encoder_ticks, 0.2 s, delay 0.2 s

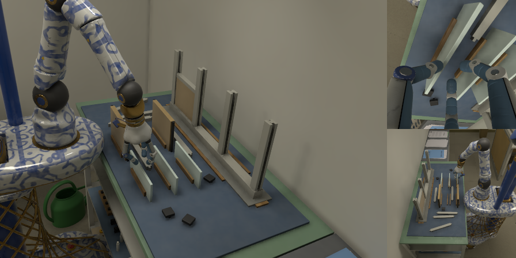R joints 43 8 -8 136 18 31 -66, 297 -235 116, 17 0 -98, 98 0 17, 31, tips 0 -24 146, 20 12 146, -20 12 147. Torso joints 584. Base. Camera -43 -1129 818, 43 74 -51, 89 -46 9
2534,2141,1954,3591,2250,2403,1298,31,0,-24,146,20,12,146,-20,12,147,584,0,0,2048

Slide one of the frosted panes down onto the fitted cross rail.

2537,2157,1958,3597,2261,2382,1286,31,0,-24,146,20,12,146,-21,12,147,584,0,0,2048
